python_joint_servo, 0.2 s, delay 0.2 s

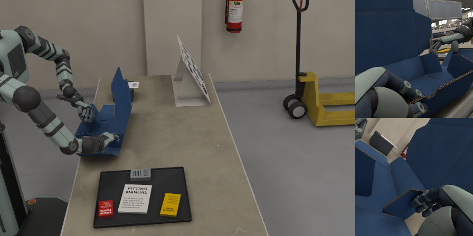R joints 92 37 18 74 -46 -26 -71, 521 -179 48, 3 45 -89, 49 77 41, 58, tips 13 4 105, 17 74 106, 3 76 105, -11 77 102. L joints 29 52 96 122 -18 20 -94, 378 15 56, 9 -73 -67, -93 17 -32, 0, tips 13 -33 104, 18 -42 105, 4 -43 104, -10 -42 100. Torso joints 827. Base. Camera 864 -1530 975, -3 86 -50, 100 2 -1
right.servo_j([1.609, 0.642, 0.316, 1.298, -0.810, -0.456, -1.239])
right.gripper.move(0.058)
right.move_thumb(0.013, 0.004, 0.105)
right.move_index(0.017, 0.074, 0.106)
right.move_middle(0.003, 0.076, 0.105)
right.move_ring(-0.011, 0.077, 0.102)
left.servo_j([0.507, 0.911, 1.671, 2.123, -0.318, 0.354, -1.646])
left.gripper.move(0.000)
left.move_thumb(0.013, -0.033, 0.104)
left.move_index(0.018, -0.042, 0.105)
left.move_middle(0.004, -0.043, 0.104)
left.move_ring(-0.010, -0.042, 0.100)
torso.move(0.827)
base.move(0.000, 0.000, 0.000)

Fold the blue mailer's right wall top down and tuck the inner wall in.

right.servo_j([1.723, 0.572, 0.275, 1.431, -0.689, -0.342, -1.315])
right.gripper.move(0.063)
right.move_thumb(0.013, 0.002, 0.104)
right.move_index(0.018, 0.077, 0.105)
right.move_middle(0.003, 0.077, 0.105)
left.servo_j([0.506, 0.895, 1.667, 2.104, -0.314, 0.361, -1.650])
left.move_thumb(0.018, -0.071, 0.079)
left.move_index(0.015, -0.019, 0.092)
left.move_middle(0.004, -0.034, 0.098)
left.move_ring(-0.010, -0.041, 0.100)
torso.move(0.826)
